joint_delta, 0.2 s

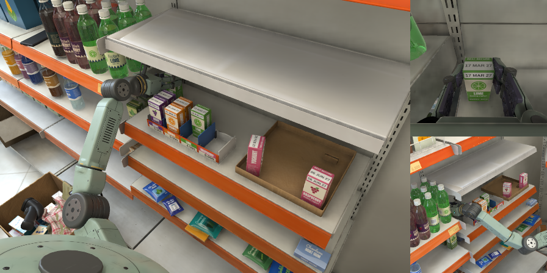R joints -54 92 52 65 84 55 20, 974 180 854, 87 -41 -29, -42 -91 0, 51. Torso joints 278. Base. Camera 70 -172 1417, 72 19 -67, 22 -97 -4

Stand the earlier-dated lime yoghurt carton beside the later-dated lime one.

R502509496493496505500498 B500500500
